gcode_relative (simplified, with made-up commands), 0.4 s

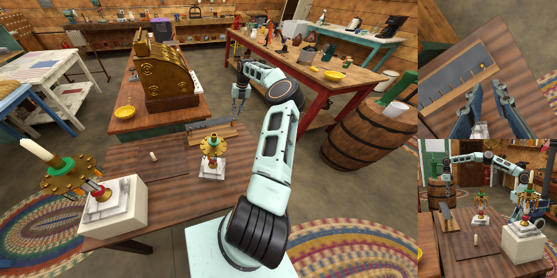R 641 -247 981, -1 1 -100, -29 -96 -1, 21. Base. Camera -4 114 1523, 65 -18 -74, -27 -96 0

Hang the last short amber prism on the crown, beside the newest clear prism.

G91 G1 X29.2 Y-2.5 Z-34.0 A-0.2 B0.0 C-2.2 S21.4
